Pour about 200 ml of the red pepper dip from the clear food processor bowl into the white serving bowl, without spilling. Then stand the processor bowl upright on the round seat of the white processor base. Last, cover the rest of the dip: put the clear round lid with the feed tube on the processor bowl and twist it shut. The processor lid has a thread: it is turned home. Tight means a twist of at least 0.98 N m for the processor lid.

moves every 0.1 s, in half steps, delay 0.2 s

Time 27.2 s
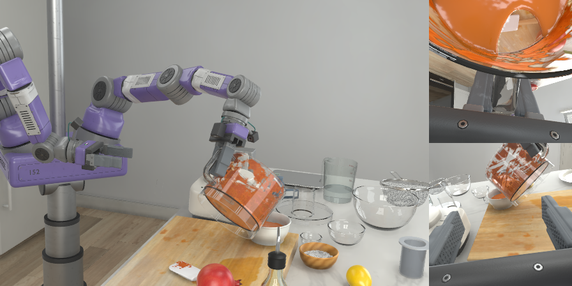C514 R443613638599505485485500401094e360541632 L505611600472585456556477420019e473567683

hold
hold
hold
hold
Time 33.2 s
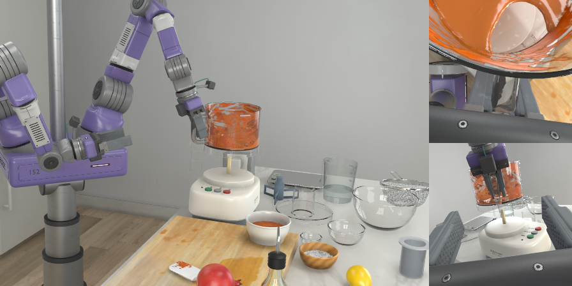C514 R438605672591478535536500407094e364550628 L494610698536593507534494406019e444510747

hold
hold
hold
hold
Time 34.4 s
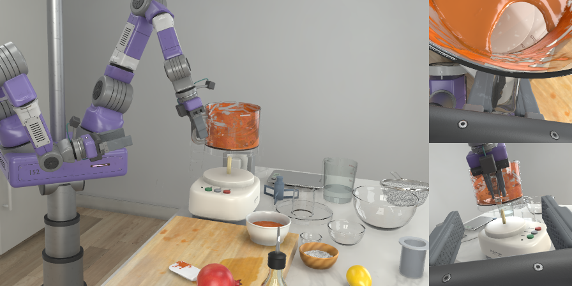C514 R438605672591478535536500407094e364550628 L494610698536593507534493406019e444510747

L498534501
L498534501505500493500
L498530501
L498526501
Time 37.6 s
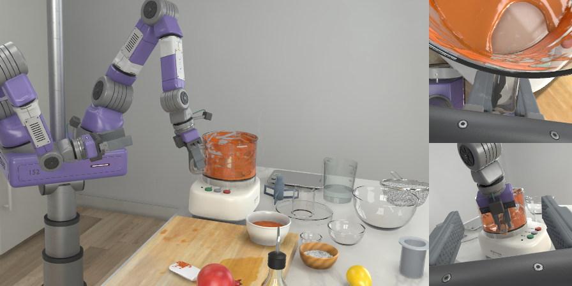C514 R439605672591478535536500407094e364550628 L493635697537593507534493406019e456516728

L500500500500500500523
hold
hold
hold
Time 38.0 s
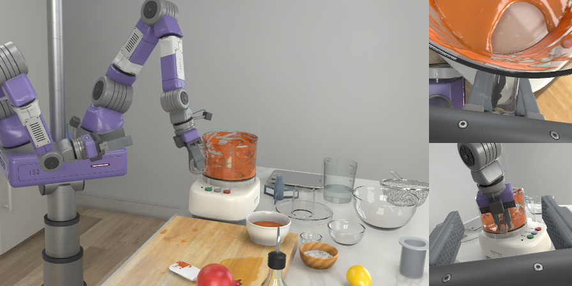C514 R439605672591478535536500407094e364550628 L493635697536593506534493406019e456516728

hold
hold
hold
hold
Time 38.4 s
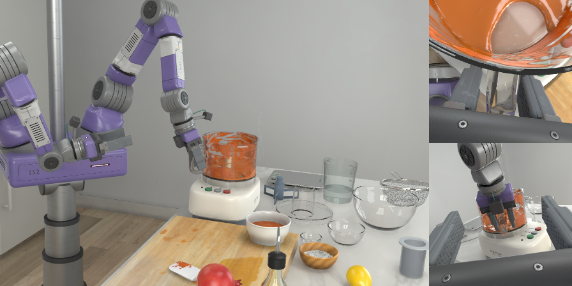C514 R438605672591478535536500407094e364550628 L493635697537593507534493406042e456516728

hold
hold
hold
L499502498500500504500
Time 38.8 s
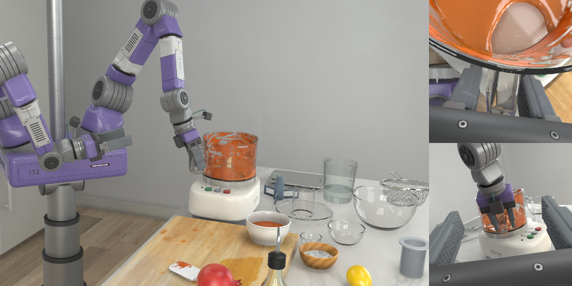C514 R438605672591478535536500407094e364550628 L493635697537593507534493406042e456516728

hold
hold
L495460498500500500510
L489420497500500500527
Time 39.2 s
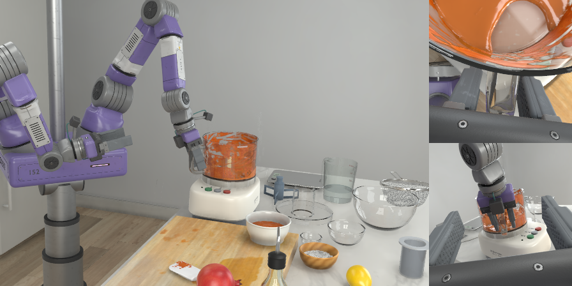C514 R438605672591478535536500407094e364550628 L493635697535593507534494406042e456516728

L487404497
L493402499500500500540
L506406499500500500527
L521414501502502499516
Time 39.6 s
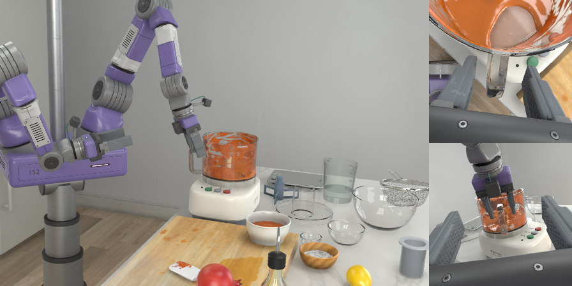C514 R438605672591478535536500407094e364550628 L491621697535593507534494406064e449512739

L542430503502504499500
L563448504503508501500
L583466505503510501500
L598478504502512499500
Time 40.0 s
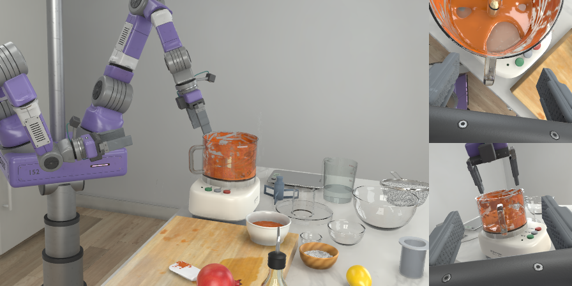C514 R438605672591478535536500407094e364550628 L497601697536593506531494405094e443510749

L603480504504514498500
L601480504504514498500
L598484504502514499500
L598490504502512499500
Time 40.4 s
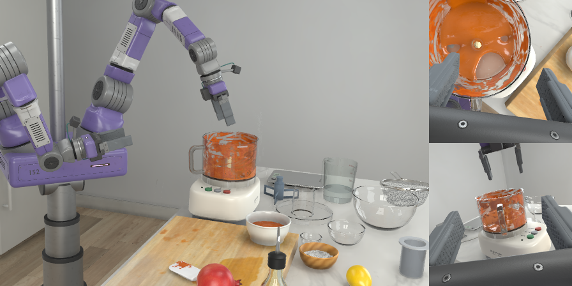C514 R438605672591478535536500407094e364550628 L519595698536593505522497403094e449512742

L598498504504512498500
L598504504504510498500
L598510504501510497500
L598518502501510497500
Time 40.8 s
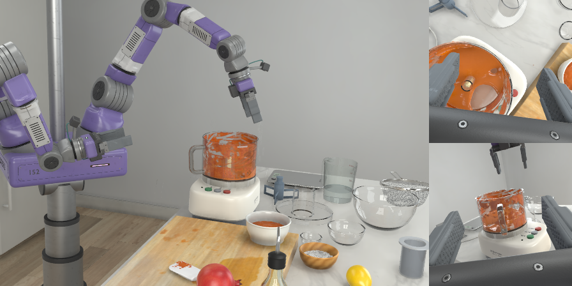C514 R438605672591478535536500407094e364550628 L540594699536593504513499401094e459517732

L596526503502508499500
L591534503502506499500
L581544501500506500500
L570554500499504498500
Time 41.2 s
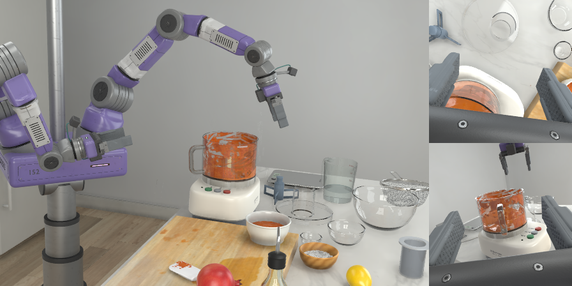C514 R438605672591478535536500407094e364550628 L559597699537593502508500400094e470527725

L556566500501504497500
L545576500
L534588501
L528596502
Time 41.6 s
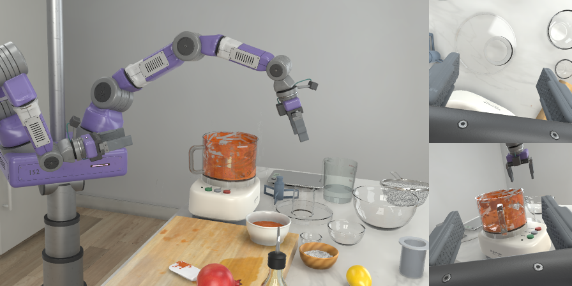C514 R438605672591478535536500407094e364550628 L575609700537593502504500400094e482543721

L523598502
L520592499
L511556499
L503518501
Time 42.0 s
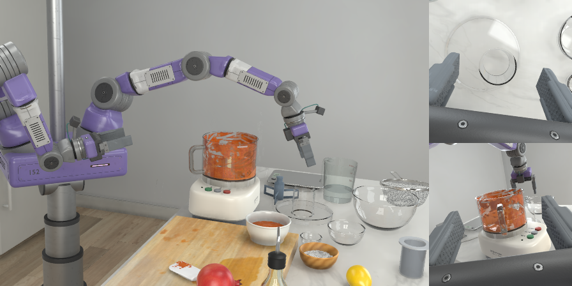C514 R438605672591478535536500407094e364550628 L582632700537593502504500400094e491561719

hold
hold
L499532498
L501564497
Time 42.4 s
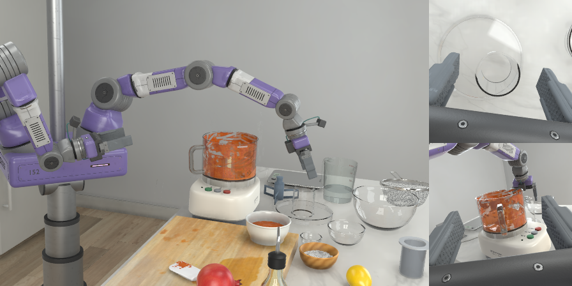C514 R438605672591478535536500407094e364550628 L583637700538593501504500400094e491563719

L499576498
L499566498
L497556499
L497546499
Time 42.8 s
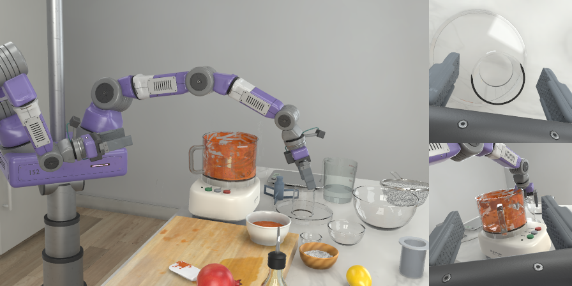C514 R439605672591478535536500407094e364550628 L583650699537593502504500400094e493571718

L499540498
L500534500
L500520500
hold
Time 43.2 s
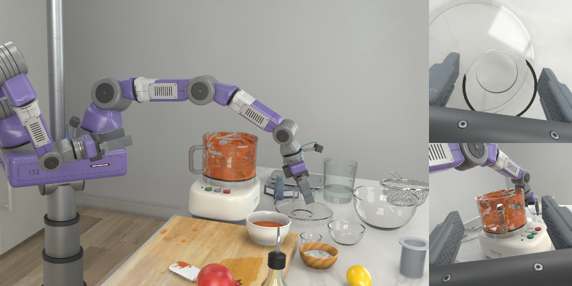C514 R438605672591478535536500407094e364550628 L582659699538593502504500400094e493576717

hold
L500500500500500500460
L500500500500500500460
L500500500500500500460
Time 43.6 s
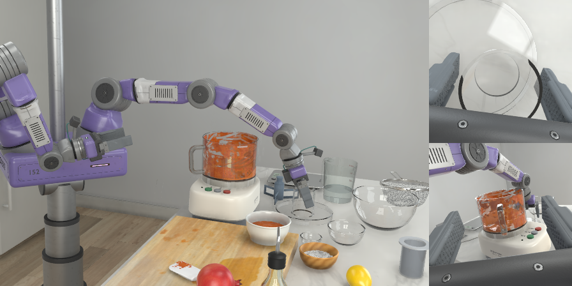C514 R438605672591478535536500407094e364550628 L582661699538593502504500400094e494578717

hold
hold
L500500500500500500460
L500500500500500500490
